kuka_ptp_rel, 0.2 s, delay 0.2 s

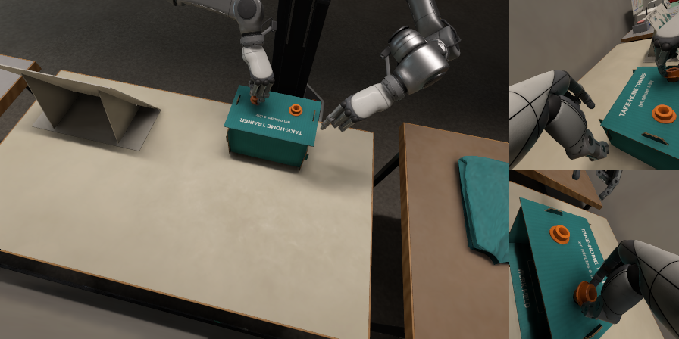R joints 67 49 -77 123 36 -67 55, 611 -57 176, 15 -13 -98, 77 64 4, 17, tips 14 25 134, 17 67 135, 7 49 68, -11 46 61. L joints 40 44 -21 105 74 -69 7, 684 178 222, -3 -34 -94, -75 63 -21, 40, tips 12 -12 134, 16 -90 136, 7 -47 80, -11 -44 71. Torso joints 729. Base. Camera 1178 54 797, -45 -8 -89, -24 97 3

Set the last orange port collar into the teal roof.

R: PTP_REL {A1 -0.04, A2 0.22, A3 0.06, A4 -0.31, A5 0.19, A6 0.41, A7 -0.37}
R: GRIP(1.6)
L: GRIP(40.7)
